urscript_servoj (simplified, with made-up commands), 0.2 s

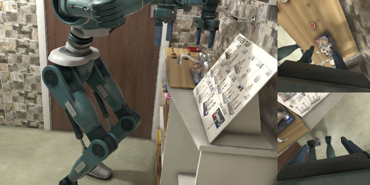R joints 91 37 -72 112 -83 107 -104, 397 -126 969, 0 0 -100, 0 -100 0, 110. L joints 87 48 -81 98 89 -97 115, 482 234 903, 1 0 -100, 91 -41 1, 62. Torso joints 304. Base. Camera 751 -1168 1204, -36 85 -38, 91 41 7
right: servoj([1.5829, 0.6414, -1.2611, 1.9510, -1.4406, 1.8606, -1.8110])
right: rq_move(0)
left: servoj([1.5241, 0.8412, -1.4091, 1.7024, 1.5549, -1.6935, 2.0083])
left: rq_move(111)
set_torso([0.304])
set_base([0.000, 0.000, 0.0000])

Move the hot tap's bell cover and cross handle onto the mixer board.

left: servoj([1.4641, 0.8473, -1.4275, 1.7099, 1.5069, -1.6335, 2.0220])
